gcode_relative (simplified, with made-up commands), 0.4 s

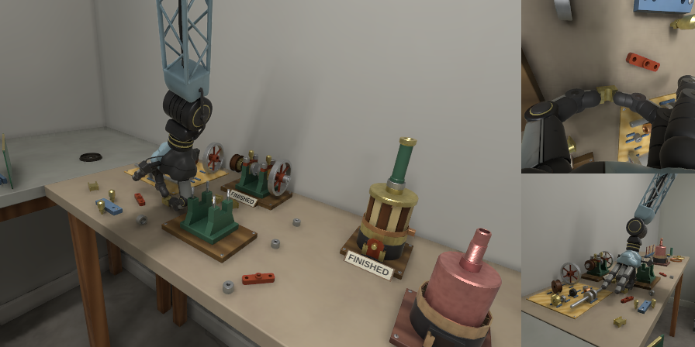R 645 30 874, 9 30 -95, 26 91 31, 18, tips 0 -23 158, 30 114 166, 0 18 160, -30 117 164. Base. Camera 68 -464 1253, 87 35 -36, 40 -91 9

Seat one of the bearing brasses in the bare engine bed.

G91 G1 X-0.4 Y-2.1 Z0.0 A0.0 B0.0 C0.0 S2.8
M100 (thumb) 0.0 -1.2 0.9
M100 (ring) 0.0 -1.2 0.1
